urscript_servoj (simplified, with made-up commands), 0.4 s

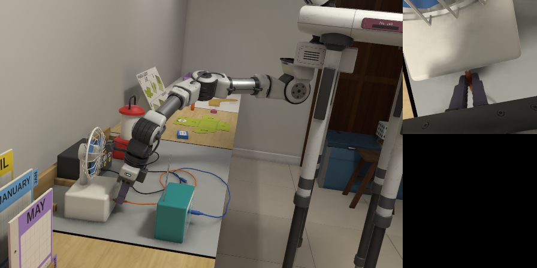R joints -34 90 -109 60 -96 70 -101, 600 594 829, 25 8 -96, 31 -95 0, 10. Torso joints 667. Base. Camera 38 1518 1367, 33 -90 -28, -92 -37 11
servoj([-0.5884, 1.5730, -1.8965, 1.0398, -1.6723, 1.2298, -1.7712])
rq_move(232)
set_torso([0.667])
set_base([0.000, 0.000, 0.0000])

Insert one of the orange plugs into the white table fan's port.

servoj([-0.5971, 1.5637, -1.8969, 1.0038, -1.6743, 1.2208, -1.7952])
rq_move(255)
